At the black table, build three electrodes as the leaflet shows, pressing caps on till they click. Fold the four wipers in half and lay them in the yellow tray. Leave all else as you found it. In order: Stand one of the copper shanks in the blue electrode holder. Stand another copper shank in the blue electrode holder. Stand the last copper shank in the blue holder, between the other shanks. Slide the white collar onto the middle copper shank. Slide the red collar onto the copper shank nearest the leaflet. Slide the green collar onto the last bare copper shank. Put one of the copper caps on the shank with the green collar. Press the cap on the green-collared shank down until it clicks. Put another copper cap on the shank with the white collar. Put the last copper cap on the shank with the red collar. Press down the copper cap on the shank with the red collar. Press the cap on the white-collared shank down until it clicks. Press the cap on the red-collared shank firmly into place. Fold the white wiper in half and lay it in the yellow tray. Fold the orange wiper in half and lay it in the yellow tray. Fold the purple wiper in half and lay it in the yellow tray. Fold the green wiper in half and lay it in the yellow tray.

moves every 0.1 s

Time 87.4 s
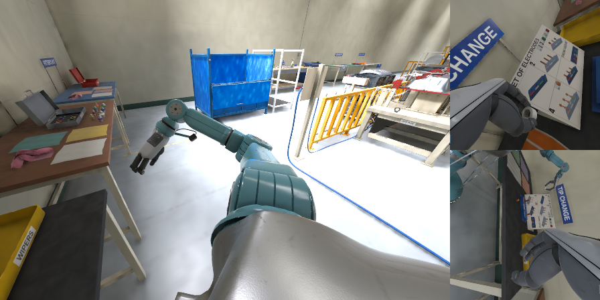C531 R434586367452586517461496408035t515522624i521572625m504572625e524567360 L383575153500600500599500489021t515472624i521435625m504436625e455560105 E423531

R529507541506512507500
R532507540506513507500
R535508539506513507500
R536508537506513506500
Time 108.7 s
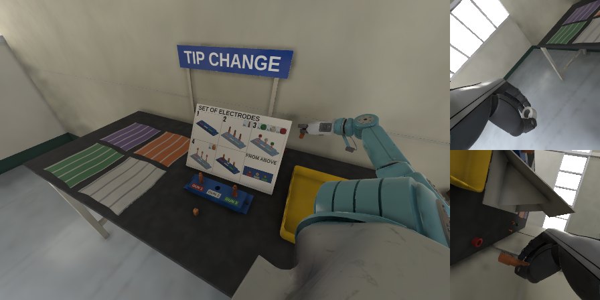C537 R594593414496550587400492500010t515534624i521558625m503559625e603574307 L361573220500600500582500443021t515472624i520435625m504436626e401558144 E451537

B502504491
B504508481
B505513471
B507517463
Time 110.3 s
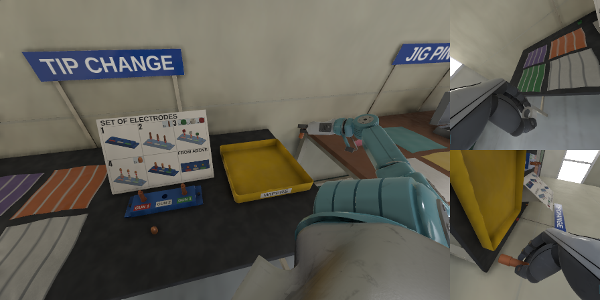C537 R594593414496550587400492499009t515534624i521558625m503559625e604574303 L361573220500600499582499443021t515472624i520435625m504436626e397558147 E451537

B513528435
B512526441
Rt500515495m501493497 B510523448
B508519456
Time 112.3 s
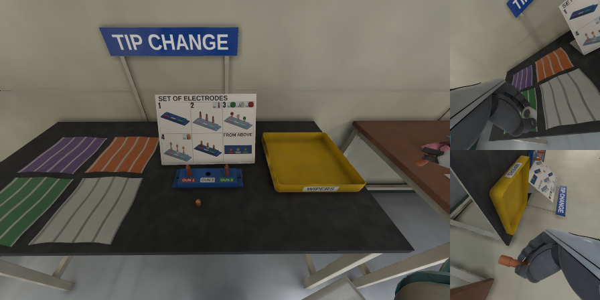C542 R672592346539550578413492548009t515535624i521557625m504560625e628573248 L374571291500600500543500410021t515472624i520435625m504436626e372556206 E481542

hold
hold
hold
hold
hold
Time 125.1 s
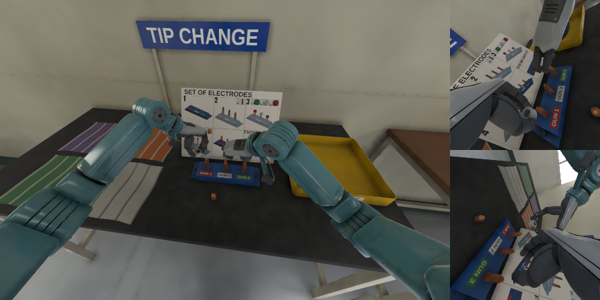C543 R514600351516587547406498534034t515522625i521571625m504571625e581596290 L479600357500600500432500427021t515472624i521435625m504436625e423573283 E488543

R515494496489509503500 L521500501500496500500
R516495498490510504500 L521500501500496500500
R517497501491511505500 L521501500501496500500
R517498502492511505500 L520501500501496500500
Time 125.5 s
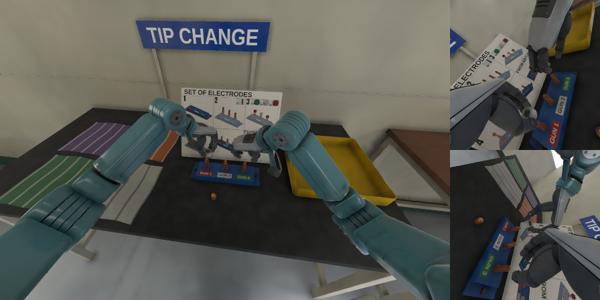C543 R521599350515594532412498548034t515522625i521571625m504571625e581595291 L488600357500600501436501423021t515472624i521435625m504436625e429573285 E488543

R518498503492511505500 L520501501500495500500
R519498503492511506500 L521501501500495500500
R519499504492511506500 L521501501500496500500
R519499503492510506500 L521501501500496500500e511492505
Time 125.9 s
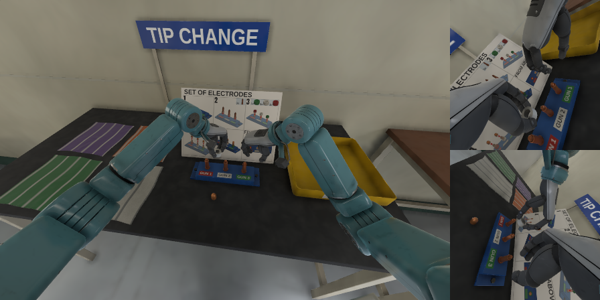C543 R528598350511598518421497562034t515522625i521571625m504571625e583595290 L497600358500600500441500419021t515472624i521435625m504436625e436572286 E488543

R518498503493510506500 L519502501500496500500e508489506
R518498503493511506500 L516504500501496500500e506491505
R516499503493510505500 L511508500e503495502
R515499502494508504500e500501499 L505511500e501498501
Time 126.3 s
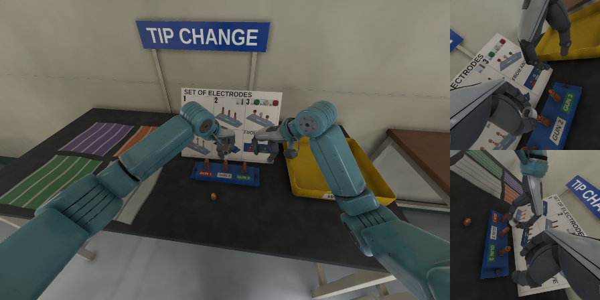C543 R536598351505600507431498573034t515522625i521571625m504571625e585595289 L502603358500600501445501416021t515472624i521435625m504436625e438569288 E488543

R512499502495507503500 L502511500e499500500
R509499502496506503500 L500510500e498500501
R507499501497504502500 L500508500e498499501
R506500500497503502500 L500506500e498498501
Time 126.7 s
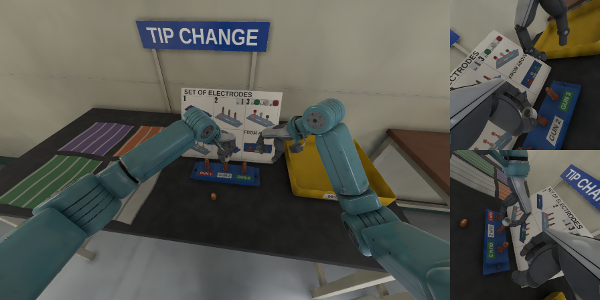C543 R539597351501600501437500578034t515522625i521571625m504571625e585595288 L503607358500600501445501416021t515472624i521435625m504436625e437569288 E488543

L500503500
hold
L499501500499500500500
hold
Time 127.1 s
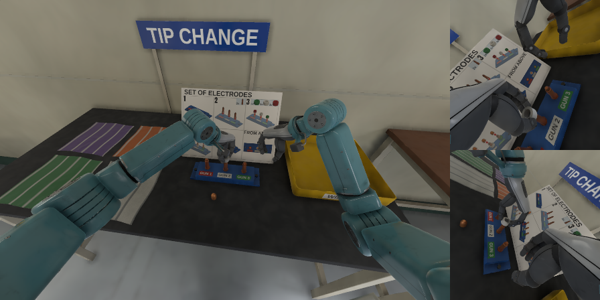C543 R540597351500600500438500578034t515522625i521571625m504571625e586595288 L502608358500600500445500416021t515472624i521435625m504436625e437568288 E488543

L500500500500500500500t500489497
hold
hold
L501501502501500500500
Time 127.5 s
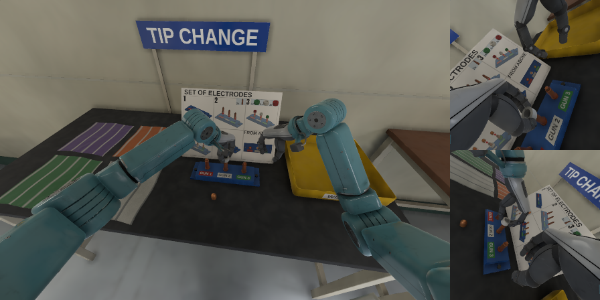C543 R540597351500600500438500578034t515522625i521571625m504571625e586595288 L503608358500600500445500416021t515472624i521435625m504436625e437568288 E488543

L501501503
L501503502501500500500
L500504501
L500505500
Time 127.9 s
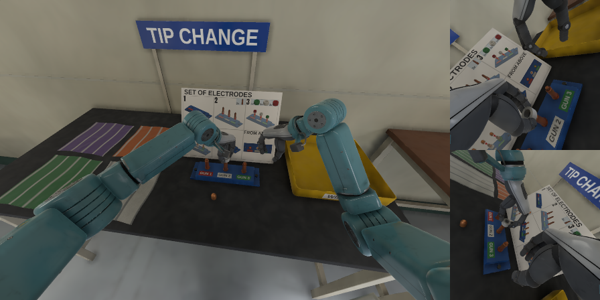C543 R540597351500600500438500578034t515522625i521571625m504571625e586595288 L503609359500600502445501416021t515472624i521435625m504436625e438569288 E488543

L500505500
L500506500
L500505500
L501505500
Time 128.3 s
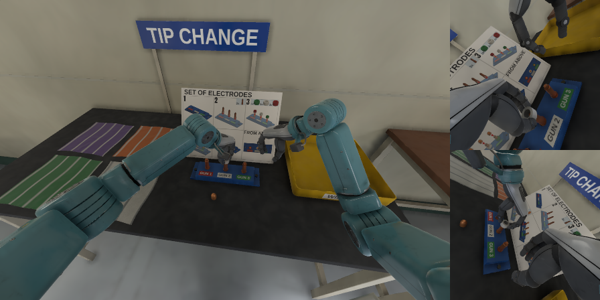C543 R540597351500600500438500578034t515522625i521571625m504571625e586595288 L503611359500600502445502416021t515472624i521435625m504436625e438570288 E488543

L501505499
L500505499
L499504500
L500504501
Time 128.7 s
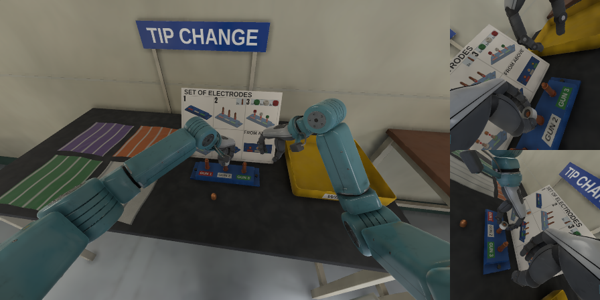C543 R540597351500600500438500578034t515522625i521571625m504571625e586595288 L503613359500600502445501416021t515472624i521435625m504436625e438571287 E488543

L500503500
L500502500
hold
hold
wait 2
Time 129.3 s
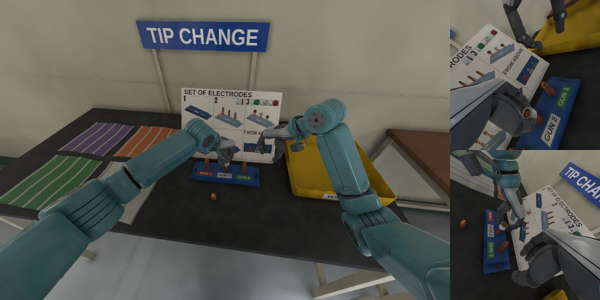C543 R540597351500600500438500578034t515522625i521571625m504571625e586595288 L503614359500600502445501416021t515472624i521435625m504436625e438571287 E488543

L500502500
L501506499
L501508499
L500509500
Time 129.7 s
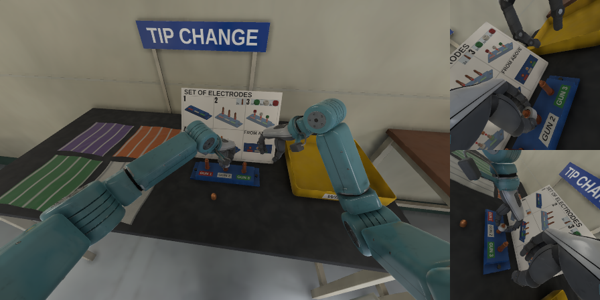C543 R540597351500600500438500578034t515522625i521571625m504571625e586595288 L503616359500600502445502416021t515472624i521435625m504436625e439572287 E488543

L500509500
L500509500e498499501
L500507500e496497501
L499506500e497497501
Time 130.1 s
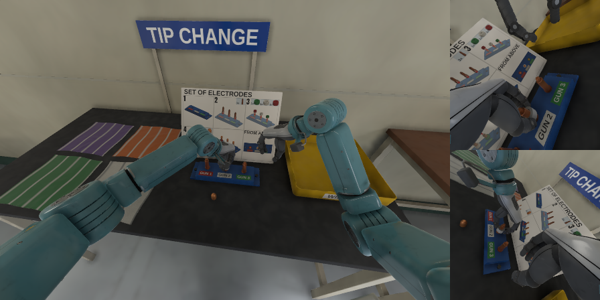C543 R540597351500600500438500578034t515522625i521571625m504571625e586595288 L503620359500600502445502416021t515472624i521435625m504436625e438572287 E488543

L500504500
L500503500
L500502500
L500502500
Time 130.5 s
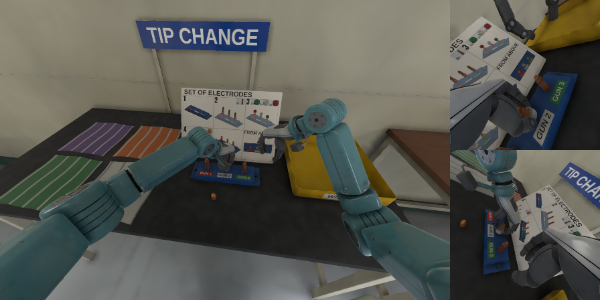C543 R540597351500600500438500578034t515522625i521571625m504571625e586595288 L503621359500600502445501416021t515472624i521435625m504436625e438572287 E488543

hold
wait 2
Lt500494499i500504499m500502499
L500499500t501500500i500501500m500501500
Lt500501500i500499500m500499500
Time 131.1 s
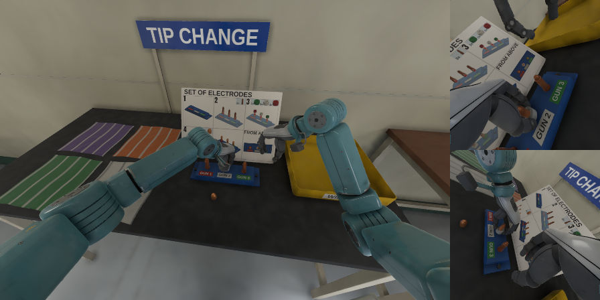C543 R540597351500600500438500578034t515522625i521571625m504571625e586595288 L503621359500600502445501416023t515473624i521435625m504436625e438572287 E488543

Lt500501500i500498500m500498500
Lt500502500i500497500m500497500
Lt500502500i500497500m500497500
Lt500508500i500492500m500491500
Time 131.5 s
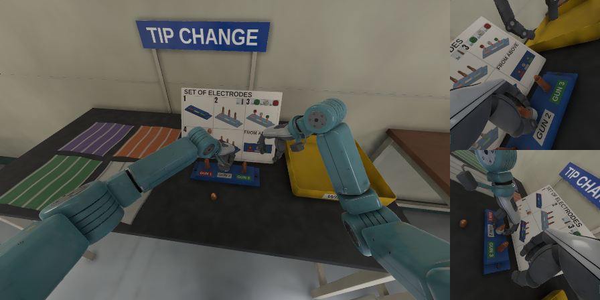C543 R540597351500600500438500578034t515522625i521571625m504571625e586595288 L503621359500600502445501416028t515475624i521432625m504433626e438572287 E488543

Lt500506500
hold
hold
hold
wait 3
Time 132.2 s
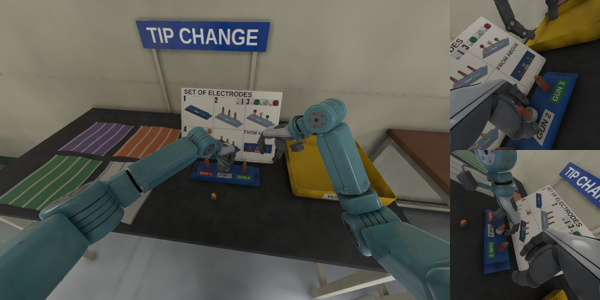C543 R540597351500600500438500578034t515522625i521571625m504571625e586595288 L503621359500600502445501416041t515481624i521425625m504425625e438572287 E488543

hold
hold
R507499501500501500500t500495500i500505501m500506500 L500494500
R516498501500502499500t500494500i500507501m500507500 L500487500
R524498501501503499500i500506500 L500480500
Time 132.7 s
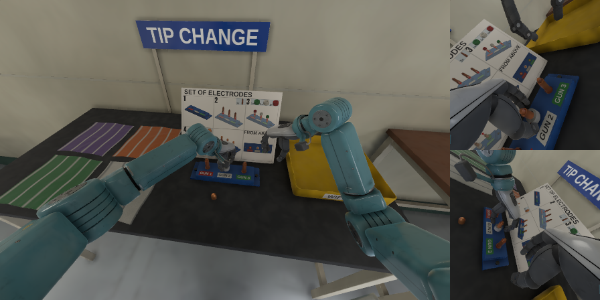C543 R544597352501600500439500580043t515518625i521576626m504576625e587595288 L503617359500600502445502416041t515481624i521425625m504425625e438571287 E488543

R529498501501504499500 L500476500
R535497501501505499500 L500471500
R540496502500505499500 L499467499
R545496502500506499500 L493469496500499500500
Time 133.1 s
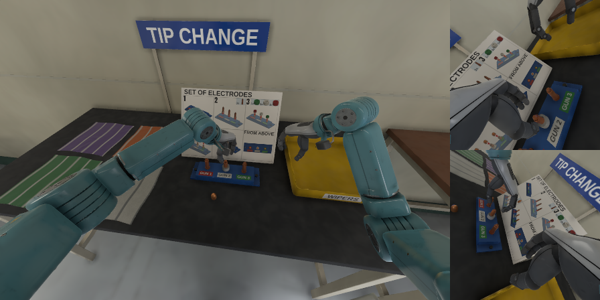C543 R560595352502600501445500584046t515517625i521578625m504578625e595593284 L503605358500600502445502416041t515481624i521425625m504425625e436566289 E488543

R549496502501507498500 L485473492500497500500
R550495502501506498500 L476481487499495500500e471495496
R550495501501506498500 L468488483499494500500e465499493
R550496500500507498500 L464493481499494500500e463503489
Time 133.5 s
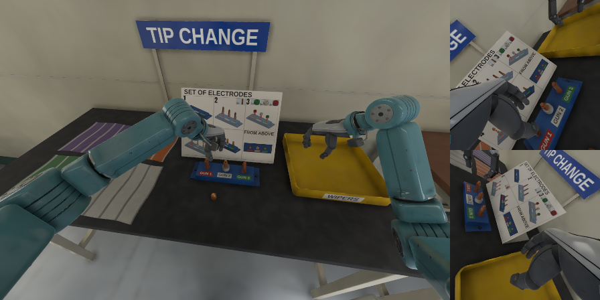C543 R581593353504600502453500588046t515517625i521578625m504578625e604590279 L491597352500600502452502412041t515481624i521425625m504425625e425564287 E488543

R549497500500507498500 L464494480499494500500e464504486
R549497498501507498500 L464493480499494500500e465502485
R548498495501507498500 L463493480499493500500e466501484
R548499493501506498500 L463494480499493500500e467500482
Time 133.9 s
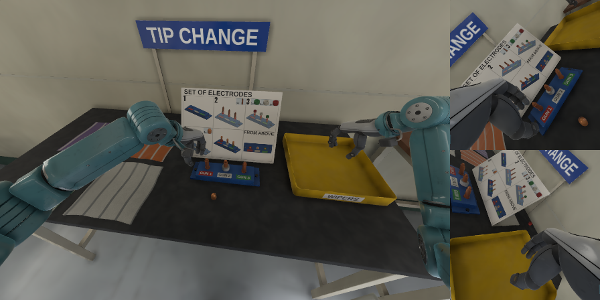C543 R602592352506600503462500593046t515517625i521578625m504578625e611587274 L476594344501600502460502408041t515481624i521425625m504425625e410565281 E488543

R547500491501506498500 L463494480499493500500
R547501489500507498500e509498487 L464493480499494500500
R546502487500507498500e507499488 L464493480499494500500
R546503485500506498500 L463493480499493500500
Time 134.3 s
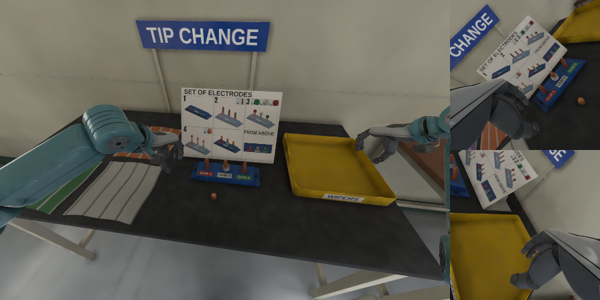C543 R622593347508600503471500596046t515517625i521578625m504578625e615586268 L460591335501600501469502405041t515481624i521425625m504425625e397565272 E488543

R546504482500506498500 L463493480499493501500
R545505480500507498500 L464493480499494501500
R545506479500507498500 L464493481499494500500
R545506478500506498500 L464493481499493500500
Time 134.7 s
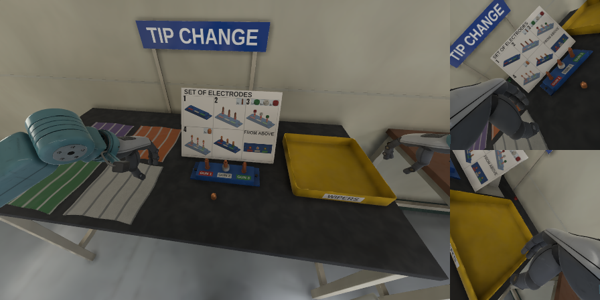C543 R642595338511599502481500598046t515517625i521578625m504578625e618586262 L445588327500600501479501402041t515481624i521425625m504425625e385563261 E488543

R544506477500506498500 L464493480499493500500
R544506477500507498500 L464493480499494500500
R544506478499507498500 L464493480499494500500
R544505478499506499500 L463493480500493501500
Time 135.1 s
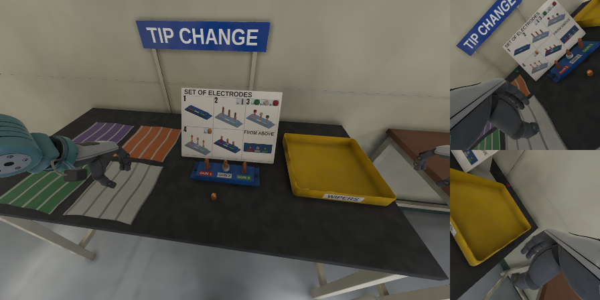C543 R661598328512599501490500599046t515517625i521578625m504578625e621584257 L429585318500600501488501401041t515481624i521425625m504425625e376559247 E488543

R544505478500506499500 L464493481500493501500
R540505480500506498500 L468493483499494500500
R535505482500505498500 L472494485499495500500
R529504486500505498500 L476496487500496500500
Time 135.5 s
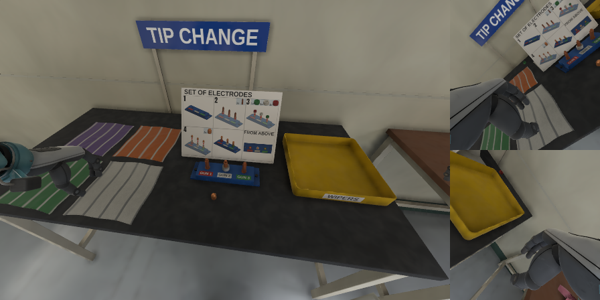C543 R678600320514599501498500600046t515517625i521578625m504578625e624580255 L416582311500600500497500400041t515481624i521425625m504425625e370553233 E488543

R524503488500504498500 L480496489500497500500
R518502491500503499500 L485497492499497500500
R512502494 L490498495
R506501497 L495499498500499500500
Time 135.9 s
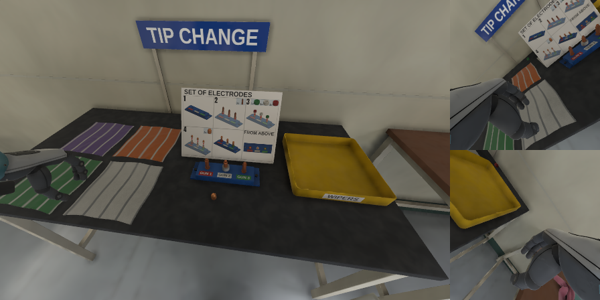C543 R684601316514599500501500600046t515517625i521578625m504578625e626577254 L410581308500600500500500400041t515481624i521425625m504425625e368549226 E488543

hold
hold
L500500500
hold
B500498505
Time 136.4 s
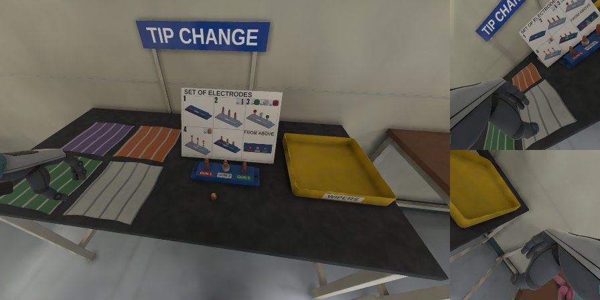C543 R685601316515599500501500600046t515517625i521578625m504578625e626577254 L410581308500600500500500400041t515481624i521425625m504425625e368549225 E488543

B499494515
B498489526
R501501500 B497486535
B497482544
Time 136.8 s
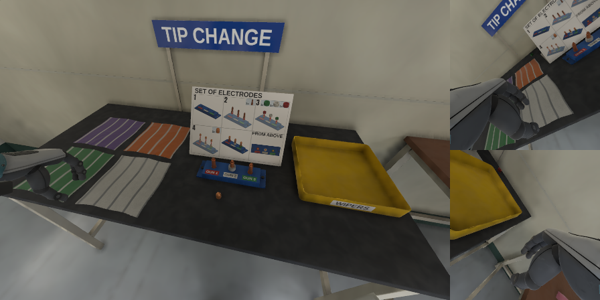C543 R685601316515599500501500600046t515517625i521578625m504578625e626577252 L410581308500600500500500400041t515481624i521425625m504425625e368549227 E488543

B497479552
B497476560
B496474566
B496472571
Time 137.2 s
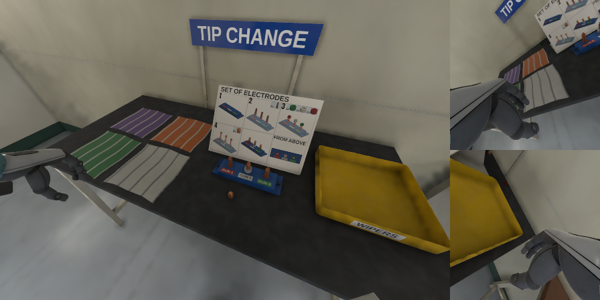C543 R685601316515599500501500600046t515517625i521578625m504578625e626577251 L410581308500600500500500400041t515481624i521425625m504425625e367549229 E488543

B496470574
B496469576
B496469577
B496470576
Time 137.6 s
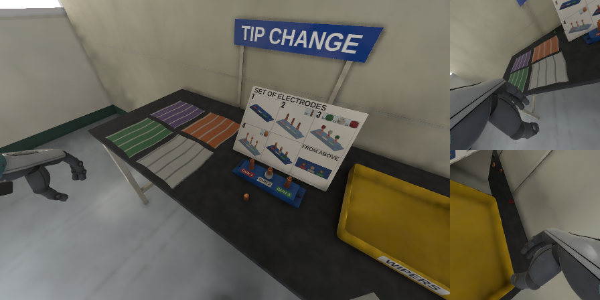C543 R685601316515599500501500600046t515517625i521578625m504578625e626577251 L410581308500600500500500400041t515481624i521425625m504425625e367549229 E488543

B497471574
B497472571
B496474566
B496476560
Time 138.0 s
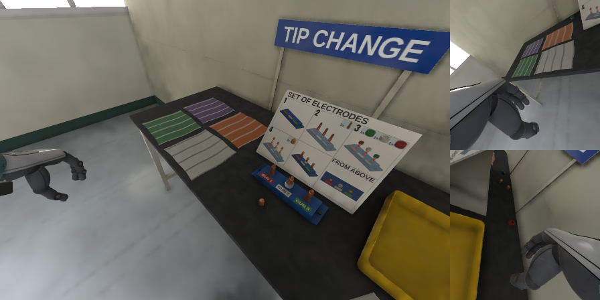C543 R685601316515599500501500600046t515517625i521578625m504578625e626577252 L410581308500600500500500400041t515481624i521425625m504425625e367549228 E488543

B497479552
B497482544
B498486535
B498490526
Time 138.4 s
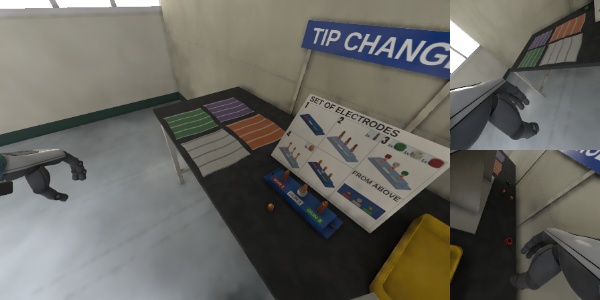C543 R685601316515599500501500600046t515517625i521578625m504578625e626577253 L410581308500600500500500400041t515481624i521425625m504425625e368549226 E488543

B499494515
B500498506
hold
hold
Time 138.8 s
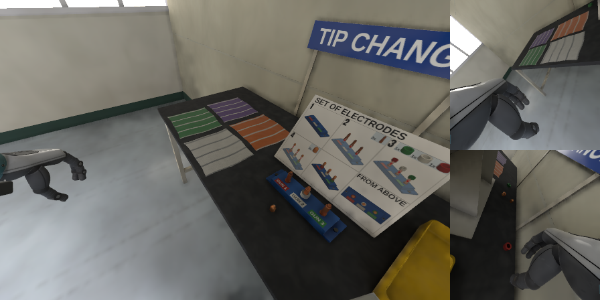C543 R685601316515599500501500600046t515517625i521578625m504578625e626577254 L410581308500600500500500400041t515481624i521425625m504425625e368549225 E488543

hold
hold
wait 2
E497500
E479497
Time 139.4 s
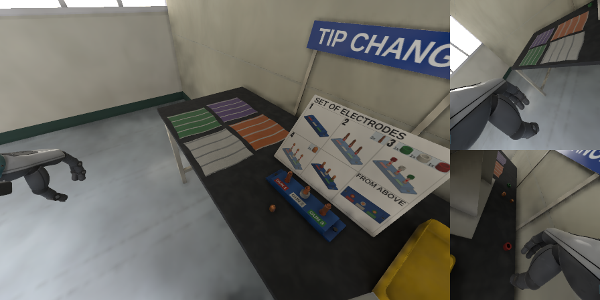C543 R684601318515599500500500600046t515517625i521578625m504578625e626577255 L409581307500600500501500400041t515481624i521425625m504425625e368549224 E488543

E449492
E418486
E398483
E397482
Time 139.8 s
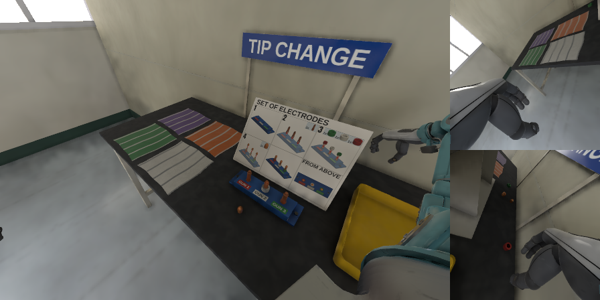C539 R643602375514599505466500594046t515517625i521578625m504578625e610578296 L389582270500600500536500407041t515481624i521425625m504425625e379550178 E468540

E416486
E448491
hold
hold
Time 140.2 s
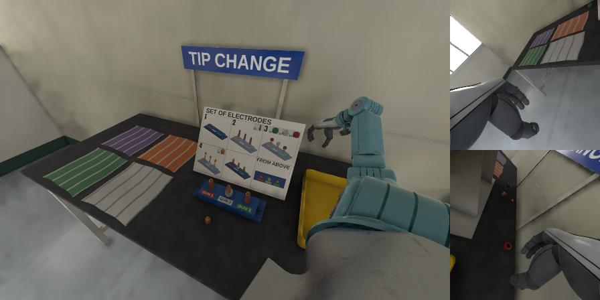C537 R606603403512599508445500583046t515517625i521578625m504578625e592579319 L383583242500600500556500417041t515481624i521425625m504425625e395551150 E454537

hold
hold
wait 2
R497503503
R494506506
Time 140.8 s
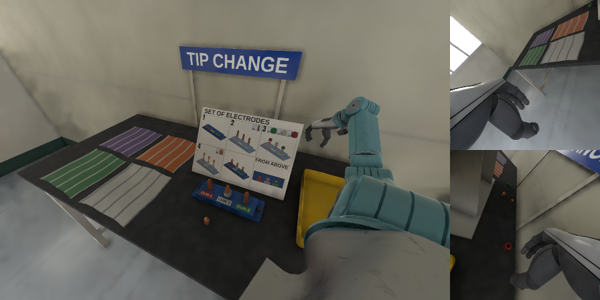C537 R604603404512599508444500583046t515517625i521578625m504578625e591579320 L383583241500600500557500418041t515481624i521425625m504425625e395551150 E454537

R492510509
R490512512
R487515514
R485517517
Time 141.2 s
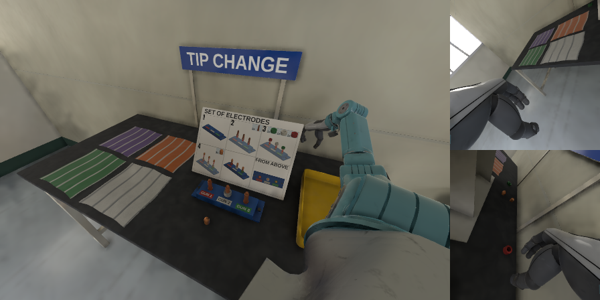C537 R601607408512599508445500583046t515517625i521578625m504578625e589579322 L383583241500600500557500418041t515481624i521425625m504425625e395551150 E454537

R483519519
R482519519
R484519517
R487518515
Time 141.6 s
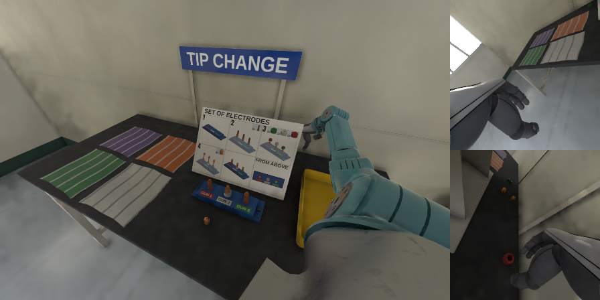C537 R593616416512599508445500583046t515517625i521578625m504578625e584577327 L383583241500600500557500418041t515481624i521425625m504425625e395551150 E454537

R490516512
R492514509
R494511506
R496508505
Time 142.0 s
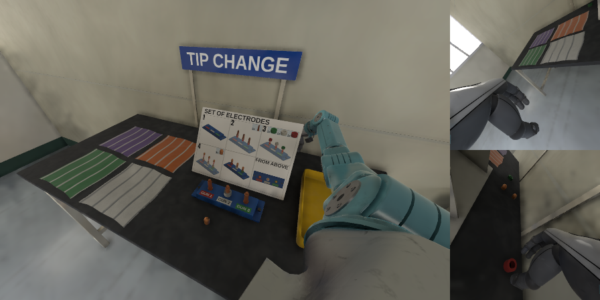C537 R589622420512599508445500583046t515517625i521578625m504578625e580576330 L383583241500600500557500418041t515481624i521425625m504425625e395551150 E454537

hold
hold
hold
hold
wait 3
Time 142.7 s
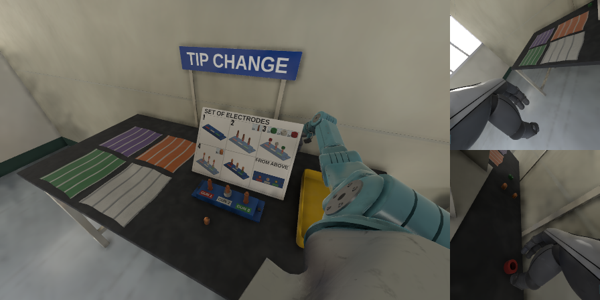C537 R589624421512599508444500583046t515517625i521578625m504578625e579576331 L383583241500600500557500418041t515481624i521425625m504425625e395551150 E454537

R500505500
R500510500
R499514499
R499516500
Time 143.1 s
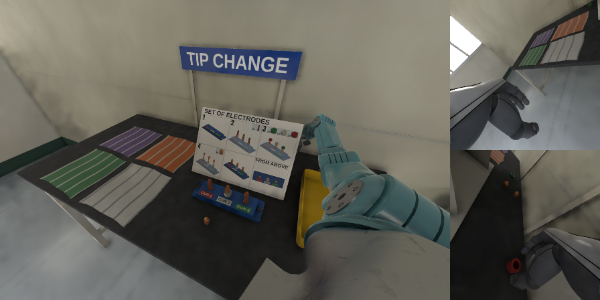C537 R588627421512599508444500583046t515517625i521578625m504578625e579576331 L383583241500600500557500418041t515481624i521425625m504425625e395551150 E454537

R500515500
R500510500
R500505500
hold
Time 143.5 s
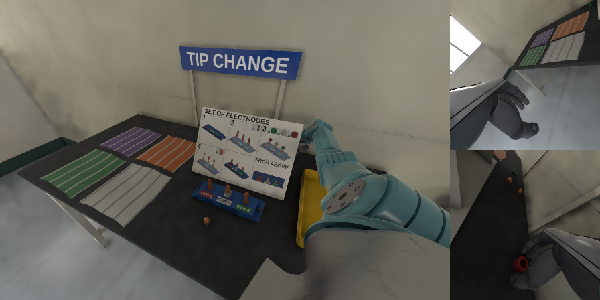C537 R588632421512599508444500583046t515517625i521578625m504578625e577576332 L383583241500600500557500418041t515481624i521425625m504425625e395551150 E454537

hold
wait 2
Rt500508500i500495500m500494500
Rt500513500i500489500m500489500
Rt500513500i500488500m500488500
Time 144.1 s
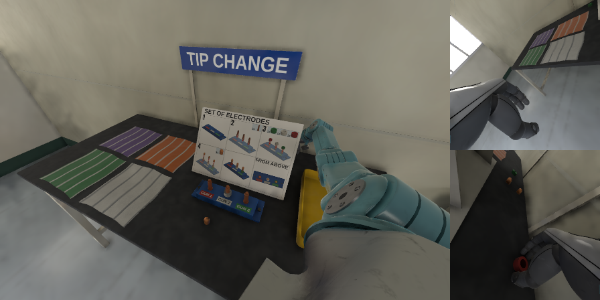C537 R588632421512599508444500583036t515522625i521573625m504573625e577576332 L383583241500600500557500418041t515481624i521425625m504425625e395551150 E454537

Rt500505500i500489500m500493500
Rt500504500i500495500m500495500
Rt501504499i500499500m500499500
Rt502512497i500496499m500498499
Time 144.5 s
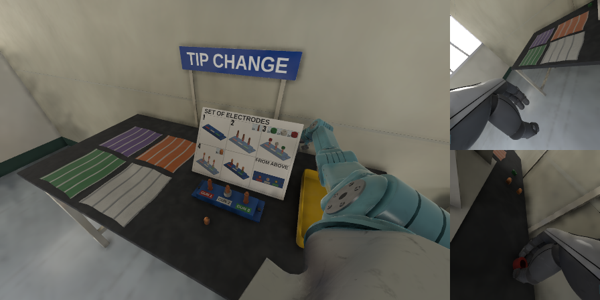C537 R588632421512599508444500583024t515527625i521566626m504566626e577576332 L383583241500600500557500418041t515481624i521425625m504425625e395551150 E454537

Rt502518494i499492497m500496498
Rt502518494i499489496m500494497
Rt501518494i499487496m500492497
hold
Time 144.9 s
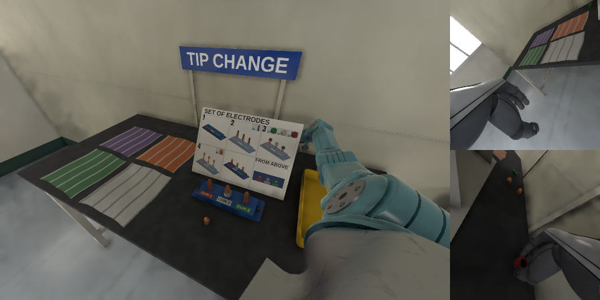C537 R588632421512599508444500583021t515530624i521566625m504566625e577576332 L383583241500600500557500418041t515481624i521425625m504425625e395551150 E454537

hold
R500495500
R500490500
R500484500
